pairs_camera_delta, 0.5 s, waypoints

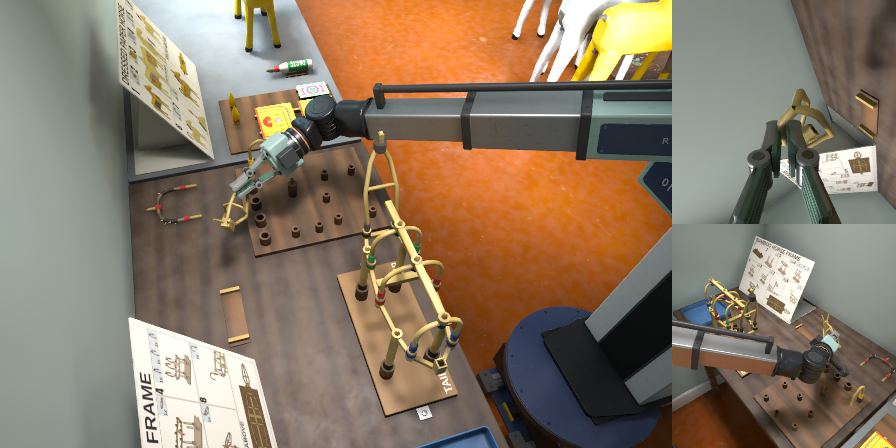R -192 -71 989, -74 65 -17, 49 70 52, 5. Base. Camera 884, 3 -62 -79

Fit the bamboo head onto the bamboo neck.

position x=+150 y=-106 z=-129 rotation rx=-18.5 ry=-10.4 rz=-13.3 grip=-5
